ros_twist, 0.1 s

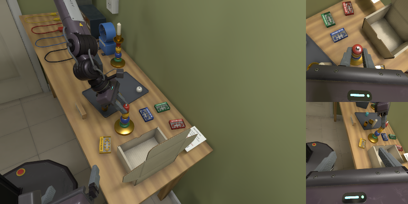R 354 -192 210, 10 82 -57, 91 16 38, 110. L 520 89 141, 60 -18 -78, -29 -96 0, 27. Base. Camera 434 -366 713, 27 61 -74, 96 -22 17

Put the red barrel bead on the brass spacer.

right_twist: {linear: {x: 0.000, y: 0.000, z: 0.000}, angular: {x: 0.00, y: 0.00, z: 0.00}}
right_gripper: {position: 0.110}
left_twist: {linear: {x: 0.005, y: -0.011, z: 0.000}, angular: {x: 0.00, y: 0.00, z: 0.00}}
left_gripper: {position: 0.067}
cmd_vel: {linear: {x: 0.000, y: 0.000}, angular: {z: 0.00}}
